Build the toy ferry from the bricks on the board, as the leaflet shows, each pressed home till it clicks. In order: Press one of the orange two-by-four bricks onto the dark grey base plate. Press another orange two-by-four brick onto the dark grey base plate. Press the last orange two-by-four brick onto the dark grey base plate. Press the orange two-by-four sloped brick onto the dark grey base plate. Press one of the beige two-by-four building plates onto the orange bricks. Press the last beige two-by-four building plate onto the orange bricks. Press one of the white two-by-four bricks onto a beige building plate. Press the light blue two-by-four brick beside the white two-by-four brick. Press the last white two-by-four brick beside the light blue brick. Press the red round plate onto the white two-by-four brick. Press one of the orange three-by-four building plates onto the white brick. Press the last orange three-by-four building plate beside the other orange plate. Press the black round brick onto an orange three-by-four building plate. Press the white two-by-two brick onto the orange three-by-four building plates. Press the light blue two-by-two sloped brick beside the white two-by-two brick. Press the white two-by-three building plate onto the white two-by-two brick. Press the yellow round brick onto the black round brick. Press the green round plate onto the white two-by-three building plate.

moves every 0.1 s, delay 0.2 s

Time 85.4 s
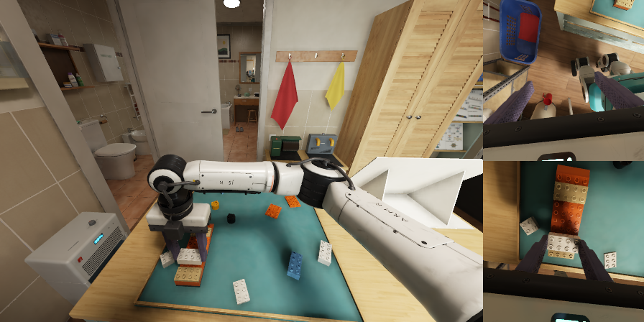C528 R466609316500600500600500496062e540549320 L418546242500600500594500534128e387499177 E480529

R500505500
R500503500
R500502500
R500504500
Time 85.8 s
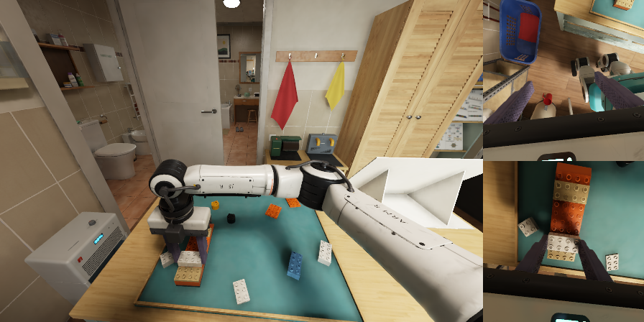C528 R466612316500600500600500496062e540550319 L418546242500600500594500534128e387499177 E480529

R500507500
R501511500
R501516500
R501517500499500500500
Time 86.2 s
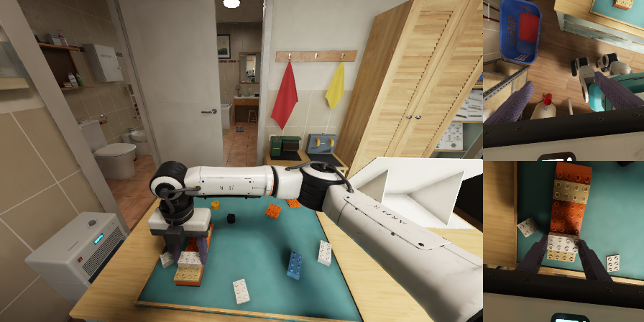C528 R465613317500600501600500496062e540551320 L418546242500600500594500534128e386499177 E480529

R501515500
R501508500
R501502500
R501500500
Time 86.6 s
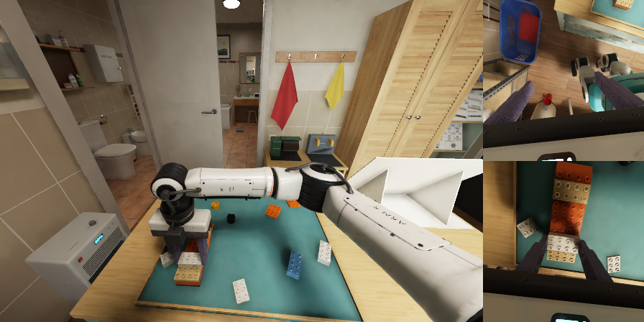C528 R465614317500600500600500496062e540551320 L418546242500600500594500534128e386500177 E480529

hold
hold
hold
R500500499499500500511
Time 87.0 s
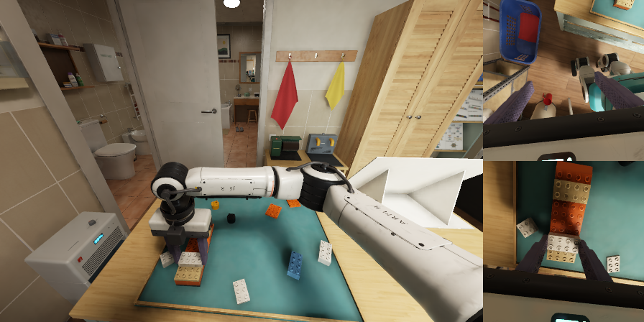C528 R466613316500600500600500496062e541551319 L418546242500600500594500534128e387499177 E480529

hold
hold
hold
R499498500
R499486500
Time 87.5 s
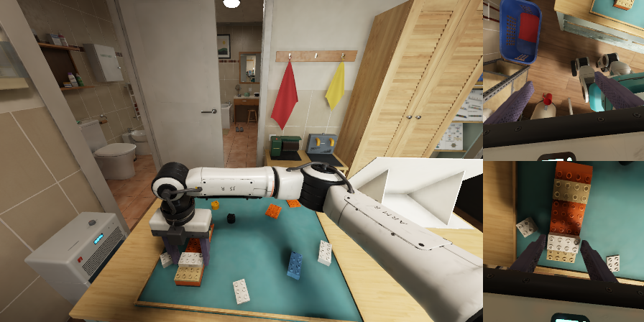C528 R466613316500600500600500496073e541551319 L418546242500600500594500534128e387499177 E480529

R503475500500499500500
R521478500501491500500
R541487501500481500500
R555494502500475500500
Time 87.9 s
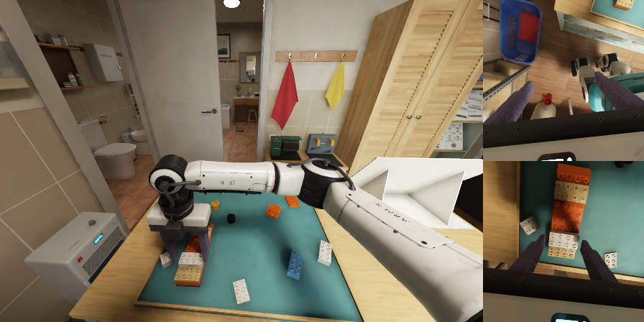C528 R467606316500600500600500499073e544547321 L418546242500600500594500534128e387499177 E480529

R561499501500472499500
R562502500499471499500
R562505500499471499500
R563507500500471499500
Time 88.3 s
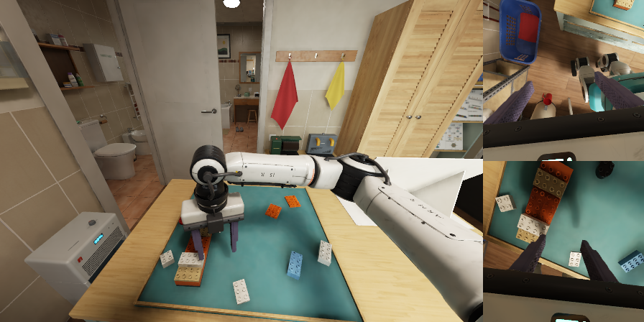C528 R491604317500600501593500536073e569548321 L418546242500600500594500534128e387499177 E480529

R563509500500471499500
R562512500499471499500
R560515500499472499500
R550516500499477499500
